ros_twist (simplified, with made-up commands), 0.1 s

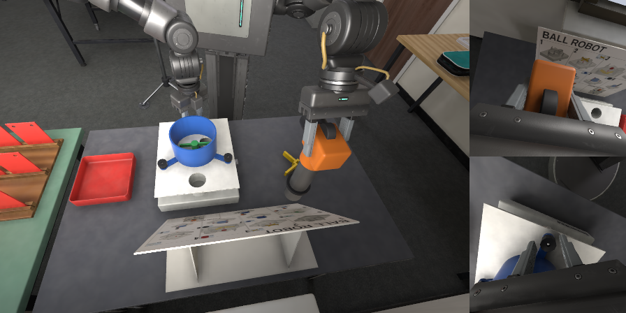R 389 -38 126, 0 0 -100, -80 60 0, 42. L 613 316 332, 39 13 -91, 30 -95 0, 58. Base. Camera 907 162 667, -58 -5 -81, -15 99 5

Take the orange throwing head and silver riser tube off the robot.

right_twist: {linear: {x: 0.000, y: 0.000, z: 0.000}, angular: {x: 0.00, y: 0.00, z: 0.00}}
right_gripper: {position: 0.042}
left_twist: {linear: {x: -0.007, y: 0.233, z: -0.019}, angular: {x: 0.00, y: 0.00, z: 0.00}}
left_gripper: {position: 0.048}
cmd_vel: {linear: {x: 0.000, y: 0.000}, angular: {z: 0.00}}
